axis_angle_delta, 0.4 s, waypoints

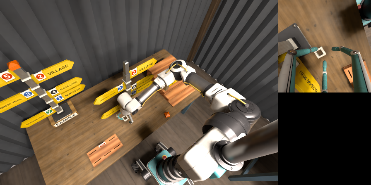R 480 70 52, 0 0 -100, -53 84 0, 59, tips 0 -36 200, 31 18 200, -31 18 200. Base. Camera 102 274 1104, 41 -34 -84, -60 -80 3

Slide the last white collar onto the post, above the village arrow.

position: 0.1 0.0 -2.7; rotation: -0.01 -0.05 1.00 0.3; gripper: 5.9; thumb: 0.0 0.0 0.0; index: 0.0 0.0 0.0; middle: 0.0 0.0 0.0
base: 0.0 0.0 0.0
